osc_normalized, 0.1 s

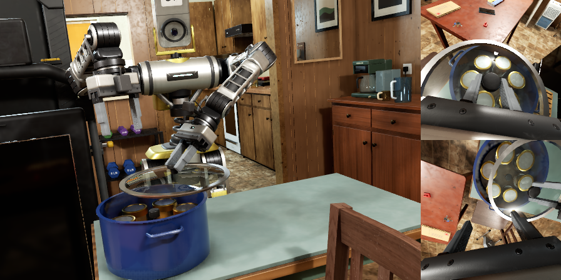R 617 -278 374, 12 5 -99, -51 86 -2, 78. L 554 -153 251, 24 -72 -65, -95 -32 1, 35. Base. Camera 1526 -345 492, -94 28 -18, 30 95 -9

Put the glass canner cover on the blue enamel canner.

[0.000, 0.000, 0.000, 0.000, 0.000, 0.000, -0.42, -0.019, -0.117, -0.042, -0.004, 0.001, -0.031, 0.72, 0.000, 0.000, 0.000]
